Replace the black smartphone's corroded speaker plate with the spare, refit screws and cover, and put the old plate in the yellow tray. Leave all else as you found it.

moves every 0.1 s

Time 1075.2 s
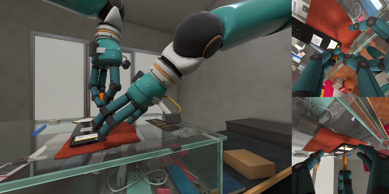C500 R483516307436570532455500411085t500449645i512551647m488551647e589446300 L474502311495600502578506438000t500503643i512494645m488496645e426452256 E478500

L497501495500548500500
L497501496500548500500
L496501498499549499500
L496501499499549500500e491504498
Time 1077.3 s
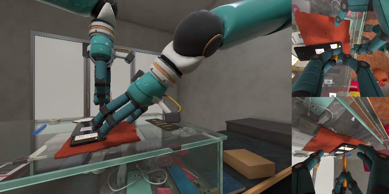C500 R483515307436570532455500411085t500449645i512551647m488551647e589446301 L473500311499600501545502411000t500502643i512494645m488496645e423453256 E478500

L502500501501447500500
L502500502500447500500
L501500503500448500500e506491499
L501500503501448500500
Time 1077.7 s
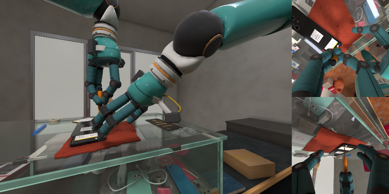C500 R483515307436569532455500411085t500449645i512551647m488551647e589446301 L474500312498600500595502469000t500502643i512494645m488496645e425450256 E478500

L501499502501448500500
L500500502500448500500
L499500503500448501500
L499500502500448500500
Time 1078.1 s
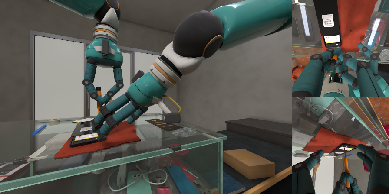C500 R483516307436570532455500411085t500449645i512551647m488551647e589446301 L474500313499600499589502545000t500502643i512494645m488496645e427448255 E478500

L499500502500447500500
L498500502500447500500
L498500501500448501500
L498500501500448501500
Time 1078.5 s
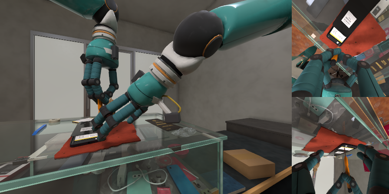C500 R483516307436570532455500411085t500449645i512551647m488551647e589446301 L473500313500600498530502595000t500502643i512494645m488496645e428446255 E478500

L498500501501447501500
L497500500501448500500e500489495
L497500499500448500500
L498499499500447500500
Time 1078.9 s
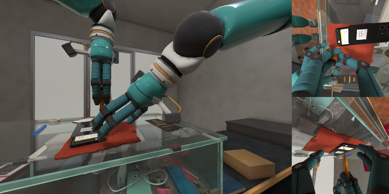C500 R483516307436569532455500411085t500449645i512551647m488551647e589446300 L472500313501600499453501588000t500502643i512494645m488496645e428442253 E478500

L498501499500447500500
L498500498500448500500
L499500497500448500500
L499500498500452501500
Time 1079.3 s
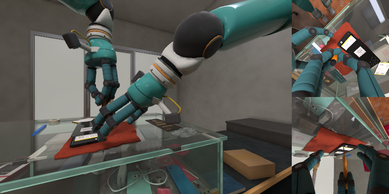C500 R483516307436570532455500411085t500449645i512551647m488551647e589446300 L471500312502600500405502530000t500502643i512494645m488496645e428438251 E478500

L499500499500470501500
L500501500500489500500
L500501500
L500501500
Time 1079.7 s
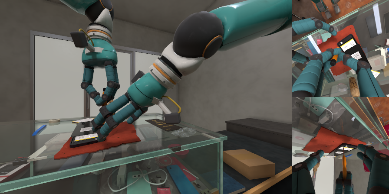C500 R483516307436570532455500411085t500449645i512551647m488551647e589446300 L471501312501600500401501512000t500502643i512494645m488496645e428436250 E478500

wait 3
L499501499
L499501498
hold
L500500500
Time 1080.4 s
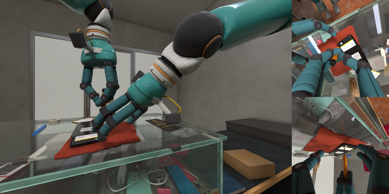C500 R483516307436570532455500411085t500449645i512551647m488551647e589446300 L471501312501600500401501512000t500502643i512494645m488496645e428436250 E478500

hold
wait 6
L500501500
hold
L500501500
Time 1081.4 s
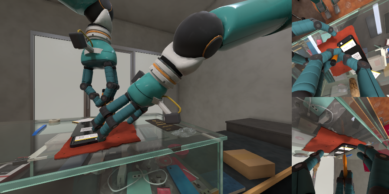C500 R483516307436570532455500411085t500449645i512551647m488551647e589446300 L471501312501600500401501512000t500502643i512494645m488496645e428437250 E478500

hold
hold
L500501500
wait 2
L498501502500522497500
L497501504499544495500
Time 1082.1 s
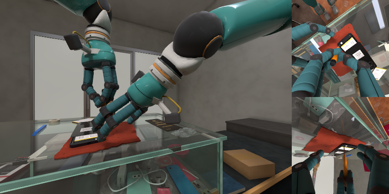C500 R483516307436570532455500411085t500449645i512551647m488551647e589447301 L471501313504600500406504534000t500502643i512494645m488496645e427438250 E478500

L498501505499552496500
L501501505500553499500
L503501504500552500500
L505501504500553500500
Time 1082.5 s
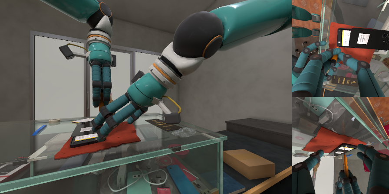C500 R483516307436570532455500411085t500449645i512551647m488551647e589446301 L471502314504600495457506590000t500503643i512494645m488496645e427444254 E478500

L505501503500552500500
L505501502500553500500
L505501501500553500500e508503505
L506501500500553500500
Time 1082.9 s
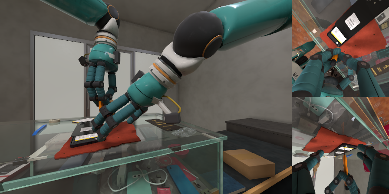C500 R483516307436570532455500411085t500449645i512551647m488551647e589446301 L473501315499600494534506594000t500503643i512494645m488496645e431447256 E478500

L506501499500553500500
L505501498500552500500
L504501496499553500500
L504501496499553499500
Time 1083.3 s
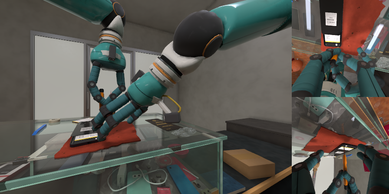C500 R483515307436570532455500411085t500449645i512551647m488551647e589446301 L475501314495600496591506542000t500503643i512494645m488496645e432449257 E478500

L503501495500552499500
L502501495500552500500
L500501495500553500500
L500501495499552499500
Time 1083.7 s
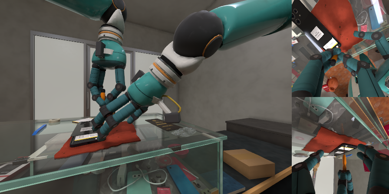C500 R483516307436570532455500411085t500449645i512551647m488551647e589446301 L475501312494600501594506465000t500503643i512494645m488496645e429450257 E478500

L499501494499552499500
L497501495500553500500e488502496
L496501496500552500500
L496501496499552500500
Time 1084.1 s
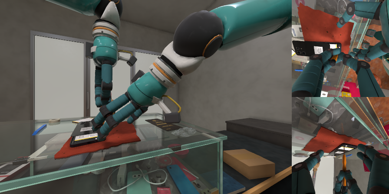C500 R483516307436570532455500411085t500449645i512551647m488551647e589446301 L475501310496600505542506409000t500503643i512494645m488496645e424452256 E478500

L495501497499553500500
L495501498499553499500
L495501500499552499500
L495502500499549500500
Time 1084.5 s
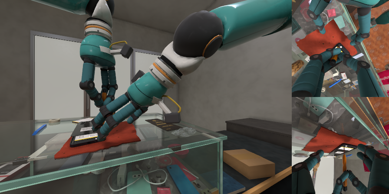C500 R483516307436570532455500411085t500449645i512551647m488551647e589446301 L473501309501600506465506406000t500503643i512494645m488496645e419455255 E478500

L497501500500531500500
L498501500500511500500
hold
hold
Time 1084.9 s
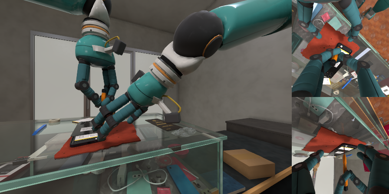C500 R483516307436570532455500411085t500449645i512551647m488551647e589446301 L472501309502600506448506415000t500503643i512494645m488496645e418457254 E478500

L500498500
L500496500499496500500
L502496502498478501500
L504497504496459501500
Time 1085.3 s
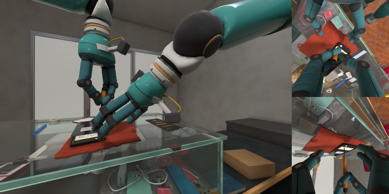C500 R483515307436570532455500411085t500449645i512551647m488551647e589446301 L472500310500600504469504405000t500502643i512494645m488496645e420455255 E478500

L505499504497450500500
L504500502499447500500e507491501
L503500501500448500500
L502500502501448500500
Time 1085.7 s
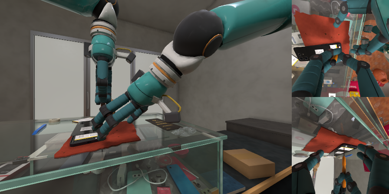C500 R483515307436570532455500411085t500449645i512551647m488551647e589446301 L474500311499600501545501411000t500502643i512494645m488496645e424452256 E478500

L502500502501448501500
L501500503500448501500
L501500503500448500500
L501500503501447500500
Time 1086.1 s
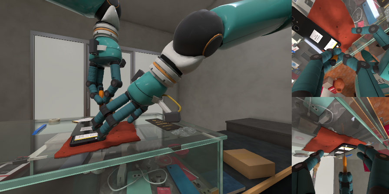C500 R483515307436570532455500411085t500449645i512551647m488551647e589446301 L474500312498600500595501470000t500502643i512494645m488496645e426450256 E478500

L500500503501448500500
L500500503500448500500
L499500503500448500500
L498500503500448501500e505491498
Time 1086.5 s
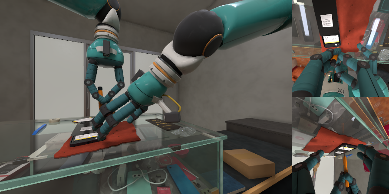C500 R483515307436570532455500411085t500449645i512551647m488551647e589446301 L474500313499600499589501546000t500502643i512494645m488496645e428448256 E478500

L497500502500447501500
L498499501501448500500
L497500501501448500500
L497500501500448500500
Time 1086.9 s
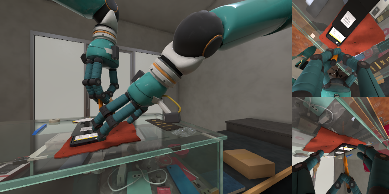C500 R483516307436570532455500411085t500449645i512551647m488551647e589446301 L473500314500600499530501595000t500502643i512494645m488496645e428444255 E478500

L496500500500448500500
L497500499500448501500
L497500498500447501500
L497500498500448500500
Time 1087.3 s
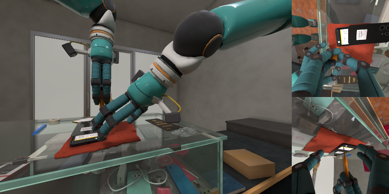C500 R483515307436570532455500411085t500449645i512551647m488551647e589446301 L472500313501600499453501588000t500502643i512494645m488496645e428441253 E478500

L498500498500448500500
L499500498500448500500e502487494
L499500497500447500500
L499499497500451501500
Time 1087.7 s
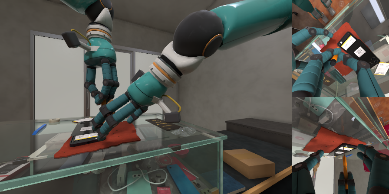C500 R483515307436570532455500411085t500449645i512551647m488551647e589446301 L471500312502600500405502530000t500502643i512494645m488496645e428436251 E478500

L500500498500470501500
L500502499500489500500
L500502500
hold
hold
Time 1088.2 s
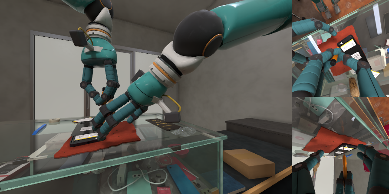C500 R483515307436570532455500411085t500449645i512551647m488551647e589446301 L471500312501600500401501512000t500502643i512494645m488496645e429435250 E478500

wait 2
L500501500
L499501499
L499501499
hold
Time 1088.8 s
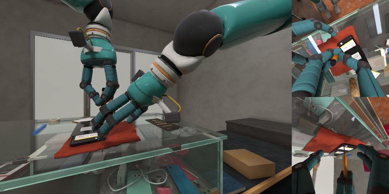C500 R483515307436570532455500411085t500449645i512551647m488551647e589446301 L471501312501600500401501512000t500502643i512494645m488496645e428435250 E478500

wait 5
L500501500
hold
L500501500
L500501500500504499500
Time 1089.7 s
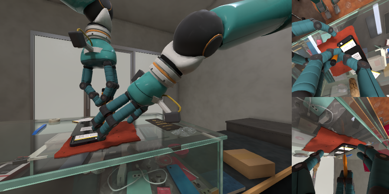C500 R483515307436570532455500411085t500449645i512551647m488551647e589446301 L471501312501600500401501512000t500502643i512494645m488496645e428435250 E478500

L498501502500522497500
L496501504499541496500
L498501505499550497500
L501501505500552498500
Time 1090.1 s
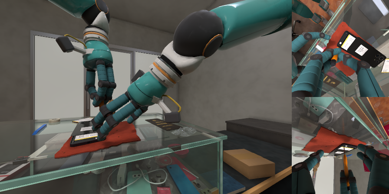C500 R483515307436570532455500411085t500449645i512551647m488551647e589446301 L470501313505600498420506559000t500502643i512494645m488496645e426440252 E478500

L504501504500553499500
L504501504500552500500i500503499
L504501503500553500500
L505501502500553500500
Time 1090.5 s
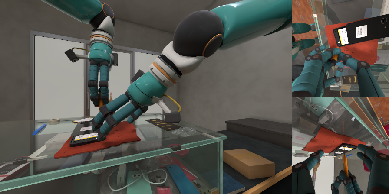C500 R483515307436570532455500411085t500449645i512551647m488551647e589446301 L471501315503600494486506599000t500503643i512494645m488496645e429445255 E478500

L506501501500552500500
L505501500500552500500
L505501499500552500500e504502502
L505501498500552499500e502501501
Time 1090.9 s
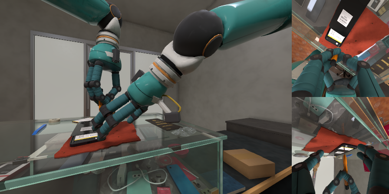C500 R483515307436570532455500411085t500449645i512551647m488551647e589446301 L474501315498600494560506580000t500503643i512494645m488496645e432447257 E478500

L505501497500552499500
L504501496500552500500
L503501495500553500500
L502501495500552499500
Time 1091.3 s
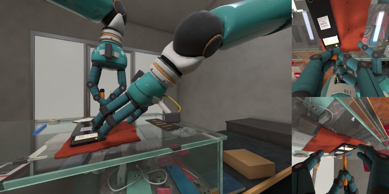C500 R483516307436570532455500411085t500449645i512551647m488551647e589446301 L475501313494600498599506514000t500503643i512494646m488496645e431449257 E478500

L500501495500553499500
L499501495499552500500
L499501495499552500500
L498501495500552499500
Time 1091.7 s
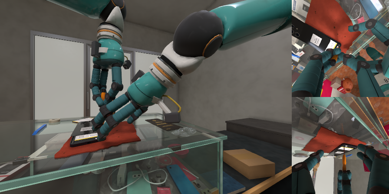C500 R483515307436570532455500411085t500449645i512551647m488551647e589446301 L475501311494600502579506439000t500503643i512494646m488496645e427451257 E478500

L496501495500553499500e487503496
L496501496499552500500
L495501497499553500500
L495501498499552499500
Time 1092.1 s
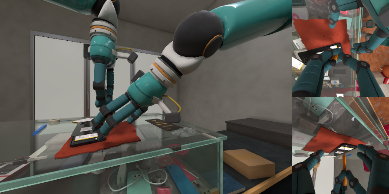C500 R483516307436570532455500411085t500449645i512551647m488551647e589446301 L474501309498600506512506401000t500503643i512494646m488496645e421453255 E478500

L494501499499552499500
L495501500500549500500
L497501501500530500500
L499502500500511500500
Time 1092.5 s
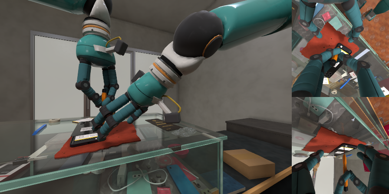C500 R483516307436570532455500411085t500449645i512551647m488551647e589446301 L472501309502600506450506414000t500503643i512494646m488496645e418456254 E478500

hold
hold
hold
L499498501
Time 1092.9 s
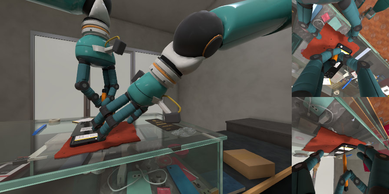C500 R483516307436570532455500411085t500449645i512551647m488551647e589446301 L472501309502600506448506415000t500503643i512494646m488496645e418456254 E478500

L500495501499496500500
L502496502497477501500
L504498503496458501500
L505499504497450500500
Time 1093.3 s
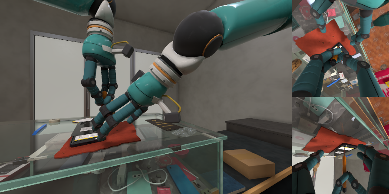C500 R483515307436570532455500411085t500449645i512551647m488551647e589446301 L473500310500600502488502401000t500502643i512495645m488496645e421454255 E478500

L504499503499448500500e507491500
L502500501500448501500
L502500502501448501500
L502500503501448500500
